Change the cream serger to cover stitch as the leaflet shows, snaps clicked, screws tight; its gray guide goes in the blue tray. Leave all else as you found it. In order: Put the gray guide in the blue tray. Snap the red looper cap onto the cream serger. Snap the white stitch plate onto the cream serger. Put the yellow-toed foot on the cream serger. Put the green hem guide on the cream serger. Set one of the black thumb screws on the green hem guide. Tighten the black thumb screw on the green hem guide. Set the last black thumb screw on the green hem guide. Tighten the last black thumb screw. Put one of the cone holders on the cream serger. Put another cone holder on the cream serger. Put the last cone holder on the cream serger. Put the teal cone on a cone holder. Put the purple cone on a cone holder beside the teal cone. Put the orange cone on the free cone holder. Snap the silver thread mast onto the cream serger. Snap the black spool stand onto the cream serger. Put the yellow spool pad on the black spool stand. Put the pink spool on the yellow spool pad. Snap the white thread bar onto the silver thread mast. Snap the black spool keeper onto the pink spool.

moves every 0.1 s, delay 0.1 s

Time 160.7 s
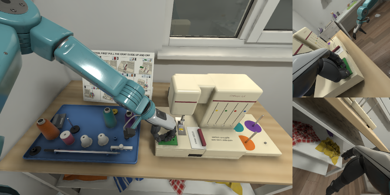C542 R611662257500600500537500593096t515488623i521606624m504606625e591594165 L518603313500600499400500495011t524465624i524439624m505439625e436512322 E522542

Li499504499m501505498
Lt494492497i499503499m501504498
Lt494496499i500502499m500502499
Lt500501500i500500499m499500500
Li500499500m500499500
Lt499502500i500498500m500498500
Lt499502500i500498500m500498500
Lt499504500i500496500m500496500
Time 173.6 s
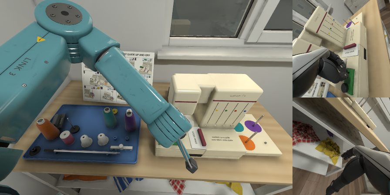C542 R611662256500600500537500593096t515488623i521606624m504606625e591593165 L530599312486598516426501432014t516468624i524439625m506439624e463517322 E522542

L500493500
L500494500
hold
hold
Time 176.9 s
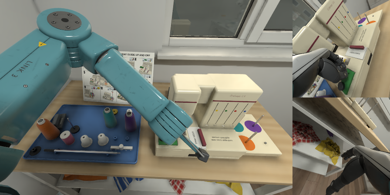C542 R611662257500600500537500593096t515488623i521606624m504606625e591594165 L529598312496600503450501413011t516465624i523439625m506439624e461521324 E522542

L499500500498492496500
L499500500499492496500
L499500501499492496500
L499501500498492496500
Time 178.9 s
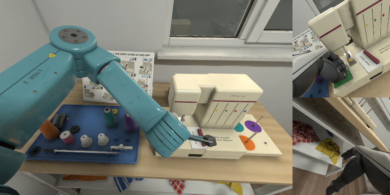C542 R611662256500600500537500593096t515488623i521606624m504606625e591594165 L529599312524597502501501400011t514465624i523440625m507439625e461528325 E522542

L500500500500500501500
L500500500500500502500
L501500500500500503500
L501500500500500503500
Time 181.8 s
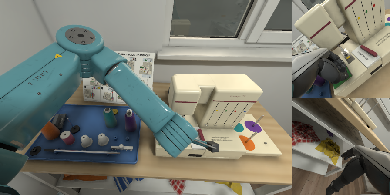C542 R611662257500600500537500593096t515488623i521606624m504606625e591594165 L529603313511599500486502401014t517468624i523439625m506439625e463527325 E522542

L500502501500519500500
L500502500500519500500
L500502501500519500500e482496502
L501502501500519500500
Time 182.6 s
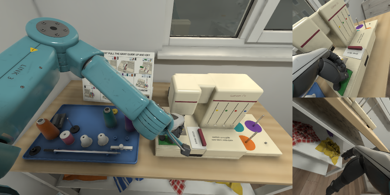C542 R611662256500600500537500593096t515488623i521606624m504606625e591593165 L529602313510599495437502422014t517468624i523439625m506439624e448524326 E522542

L501502501499518500500
L501502501499518500500
L501502501500519500500e492492498
L500502500500518500500t501474490i499512496m500509496
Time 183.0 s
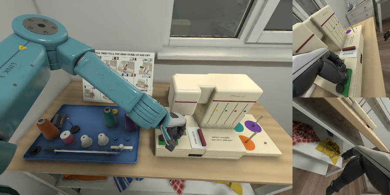C542 R611662257500600500537500593096t515488623i521606624m504606625e592594165 L529602313507599492419501441014t516468624i523440625m506440624e444522326 E522542

L500502500500517500500
L501503500500514500500
L501502500500510500500
L501502500500505500500
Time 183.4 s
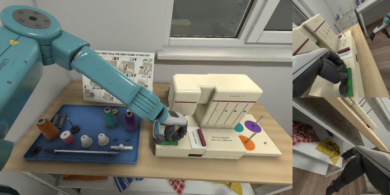C542 R611662257500600500537500593096t515488623i521606624m504606625e591594165 L529603313506599491409501459014t516468624i524440625m506439624e443519325 E522542

L501502500500502500500
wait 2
Lt500487496i498506498m500505498
Lt500499500i500501500m500501500
Lt500501500i500499500m500499500
Lt500501500i500498500m500498500
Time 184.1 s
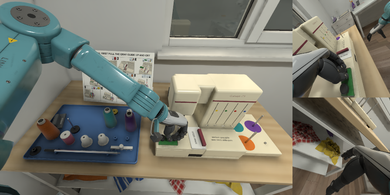C542 R611662257500600500537500593096t515488623i521606624m504606625e591594165 L529603313505599490407501463017t516470625i524439625m506439625e443518325 E522542

Lt500501500i500497500m500497500
Lt500502500i500497500m500497500
hold
Lt500501499
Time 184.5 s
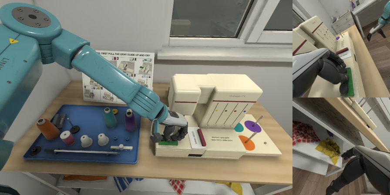C542 R611662257500600500537500593096t515488623i521606624m504606625e591594165 L529603313505599490407501463022t516473625i524436625m506435625e443519325 E522542

L500500500501500501500i500499500
L500500500502500501500i500499500
L500500499503500501500
L500500499503500502500i500499500
L500500499503500502500
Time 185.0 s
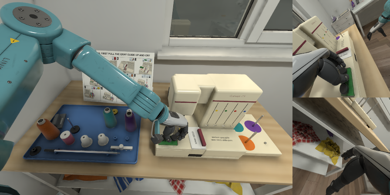C542 R611662257500600500537500593096t515488623i521606624m504606625e591594165 L529603313504600493407501463023t516473624i524435625m506435625e444519325 E522542

L500500500503500502500t499500501m500499501
L500500500503500502500
L500500500504500502500
L500500499
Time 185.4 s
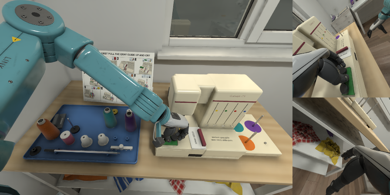C542 R611662257500600500537500593096t515488623i521606624m504606625e591594165 L529603313501600497407500463024t515473624i524435625m506434625e446518324 E522542

hold
hold
hold
L500501500500481501500e508506502
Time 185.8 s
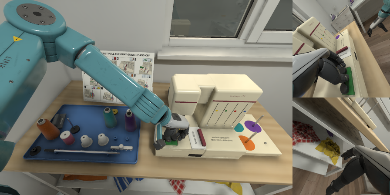C542 R611662257500600500537500593096t515488623i521606624m504606625e591594165 L529603313500600500407500463024t515473625i524435625m506434626e447518324 E522542

L500501500500462501500e522510502
L501500499501453500500
L501499499501452500500e541509497
L501499500501453500500
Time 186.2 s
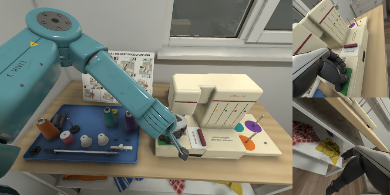C542 R611662256500600500537500593096t515488623i521606624m504606625e591594165 L529603312499600499445499416024t515473625i524435625m506434626e459522324 E522542

L501500500501453500500e542508492
L500501500501452500500
L500500500501452500500
L501500500500453500500e531513490
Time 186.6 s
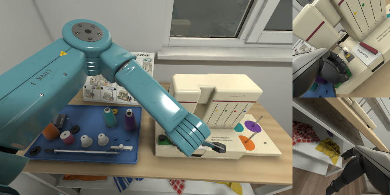C542 R611662257500600500537500593096t515488623i521606624m504606625e591594165 L529603313500600500512500401024t515473625i524435625m506434626e474527321 E522542

L501500500500453500500t500496500i500502501m500504500
L501500499501453501500t500494500i500504501m500506500
L500500499501457501500i500505500e515532495
L500500500500473500500t501495499i499502499m500503499
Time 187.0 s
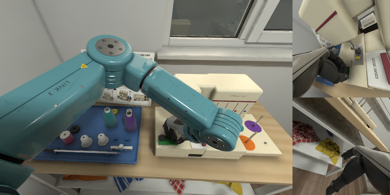C542 R611662257500600500537500593096t515488623i521606624m504606625e591594165 L529603312500600500566501425018t515470625i524436626m507436626e482531318 E522542

L500501500500494500500t502488496i498505497m500506496
L500501500500521500500e491501505
L500500500500544500500t502492497i499503499m500504498
L500500500500554500500t501491497i500505499m499505498
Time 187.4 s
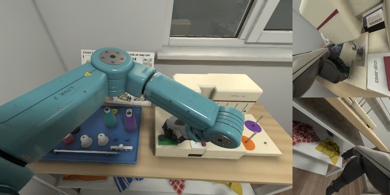C542 R611662257500600500537500593096t515488623i521606624m504606625e591594165 L529603312499600500562500421016t515467624i523437625m507437625e482538319 E522542

L500500500500556500500t501485495i499508498m499507497
L500499500499556500500t502480493i499510497m499509496e460481513
L500499501499556500500t502479493i498510497m500510496
L500499501500556500500e451485509
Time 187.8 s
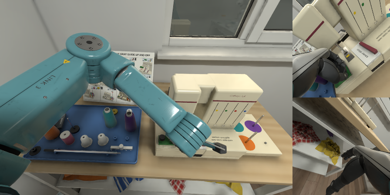C542 R611662256500600500537500593096t515488623i521606624m504606625e591594165 L529603312499600500474500404015t515467624i524438625m506438625e465530325 E522542

L500499500500556500500
L500500500499556500500t502480493i499509497e450489503
L500500500499554500500t502481493m500509496
L500500500499547500500t502482494i499508498m500508497e478482496
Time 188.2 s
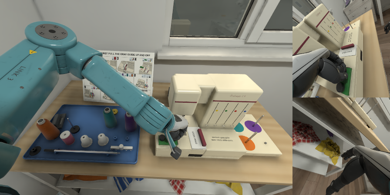C542 R611662256500600500537500593096t515488623i521606624m504606625e591594165 L529603312499600500412499453014t515467624i524438625m506438625e445525326 E522542

L500500500499539500500t502483494
L500500499499534500500t502484495i499507498m500507497
L501499500499524499500t501493498i499504499m500504499
L501499500500511499500t500501500i500500499m500501500
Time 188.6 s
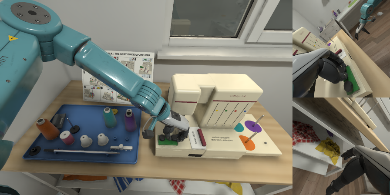C542 R611662256500600500537500593096t515488623i521606624m504606625e591594165 L529603313499600500400499500015t515468624i524438625m507438625e445515323 E522542

Re500500501 L500500498500495500500t500501500i500499500m500499500e494511503
L500500498500479501500t500501500i500498500m500498500e484533509
L500500499500469500500t500501499i500498500m500498499e487540509
L500500501501463499500t500501500
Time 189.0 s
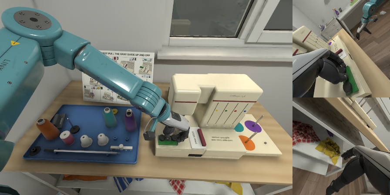C542 R611662256500600500537500593096t515488623i521606624m504606625e591594165 L529603312499600499403498477020t514470624i524436625m506435625e442525326 E522542

L501500501501455499500m500500499
L501500500501447500500e535517503
L501499500501443500500i500501500
L501499500501443500500e553511495
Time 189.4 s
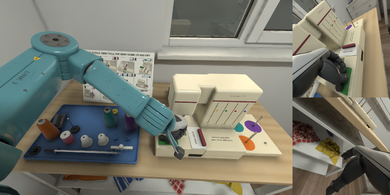C542 R611662256500600500537500593096t515488623i521606624m504606625e591593165 L529603312499600499442499418021t514471624i524435625m507434625e453532327 E522542

L501499500502443500500
L501499500502443500500t500501500e550513488
L501500500501443500500e547503485
L501500500501444501500t501496500i500499500m500502501e544488482
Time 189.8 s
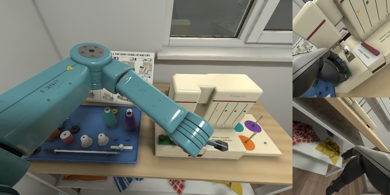C542 R611662257500600500537500593096t515488623i521606624m504606625e591594165 L529603312500600499521499402021t514471624i524436625m506435624e474537323 E522542

L501499500501444501500m500503501e537488482
L501498500501451500500m500504500e523511489
L500499500501471500500i499500500m500501499e508521497
L499501500500497500500t502487496i499506499m499507497e498516502
